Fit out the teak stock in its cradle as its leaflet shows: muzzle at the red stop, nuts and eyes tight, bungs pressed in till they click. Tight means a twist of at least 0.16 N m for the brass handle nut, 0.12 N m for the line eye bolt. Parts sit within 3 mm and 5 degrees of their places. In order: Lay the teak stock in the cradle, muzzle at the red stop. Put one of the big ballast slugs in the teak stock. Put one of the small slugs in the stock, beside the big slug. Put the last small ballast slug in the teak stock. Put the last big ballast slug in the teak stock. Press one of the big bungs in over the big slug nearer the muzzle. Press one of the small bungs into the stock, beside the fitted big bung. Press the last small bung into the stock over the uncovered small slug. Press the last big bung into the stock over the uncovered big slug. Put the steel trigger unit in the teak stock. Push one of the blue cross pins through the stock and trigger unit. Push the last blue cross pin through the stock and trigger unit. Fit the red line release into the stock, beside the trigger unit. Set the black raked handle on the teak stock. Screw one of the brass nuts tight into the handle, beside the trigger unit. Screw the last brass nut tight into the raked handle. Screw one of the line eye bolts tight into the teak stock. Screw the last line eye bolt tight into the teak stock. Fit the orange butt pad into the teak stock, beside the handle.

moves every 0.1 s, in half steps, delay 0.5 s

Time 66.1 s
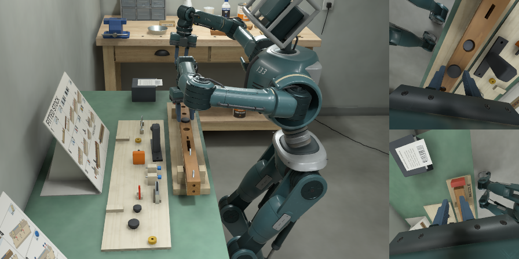C527 R490663716490599492599510507026e552635762 L498690633503600499406502466042e507630559

L478484424500474500500
L472490405500468500500
L468494397500464500500
L469498395500464500500
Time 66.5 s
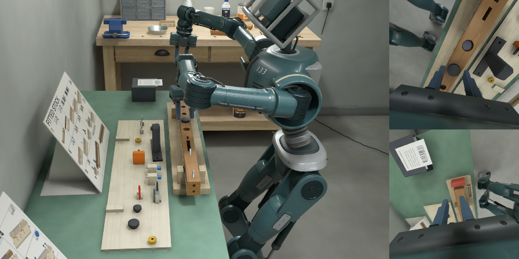C527 R490663717490599492599510507026e552635762 L497687632503600499406502465045e508629559

L468502397500464500500
L468504397498464500500
L468506397498464502500e543504441
L468508397500464502500e545502446
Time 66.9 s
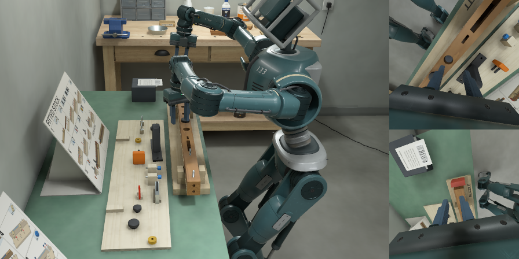C527 R490663716490599492599510507026e552635762 L491684612502600501418502443045e514628540

L466508397500464500500
L467510395500464500500
L468516397498466500500
L468518397498466502500
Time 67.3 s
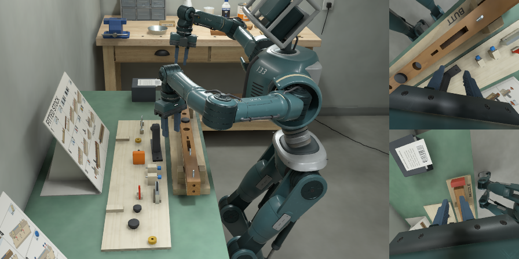C527 R490663716490599492599510507026e552635762 L484684589502600501437502423045e524630525

L468518399498464502500
L468522399500464502500
L468528399500466500500
L468534401500466500500
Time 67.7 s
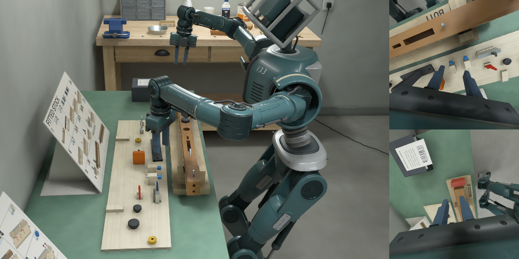C527 R490663716490599492599510507026e552634762 L477687566501600501460502408045e533632516

L470544407498468502500
L475552416498472502500e502514498
L481556442500480502500
L487550469500488502500
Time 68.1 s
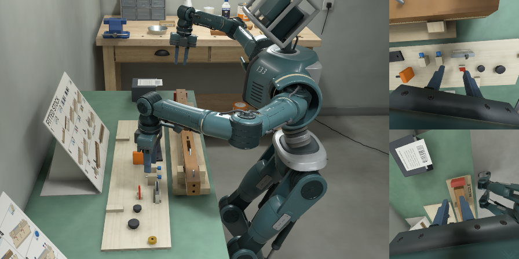C527 R490663716490599492599510507026e552635762 L470692544501600501486501401045e538635511

L495530488
hold
L500500500498500500500
hold
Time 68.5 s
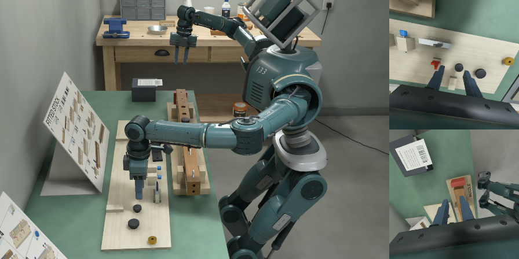C527 R490663716490599492599510507026e552635762 L465702527500600501505501400045e538638510

L500500502
hold
hold
hold
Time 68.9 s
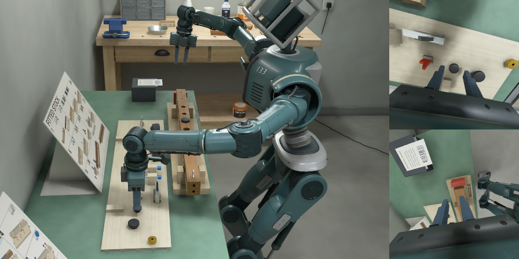C527 R490663716490599492599510507026e552635762 L464707524500600500509500400045e538641511

L500510500
L500518502
L502522502
L500518500
L500510500
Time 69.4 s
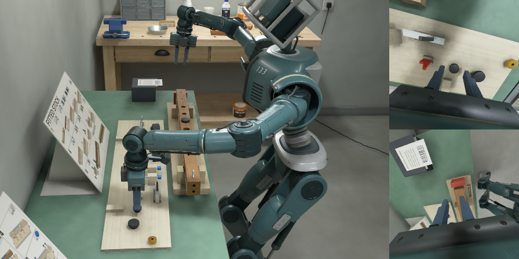C527 R490663716490599492599510507026e552635762 L464707525500600500509500400045e537641511

hold
hold
L500500500500500500460
L500500500500500500460
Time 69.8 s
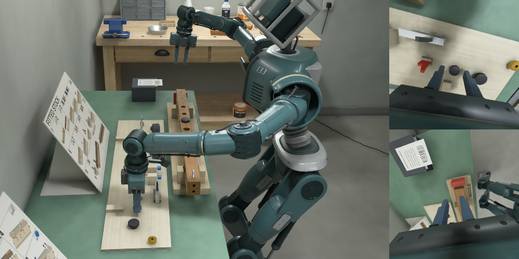C527 R490663716490599492599510507026e552635762 L464710525500600500509500400045e537642511

L500500500500500500460
L500500500500500500465
hold
hold
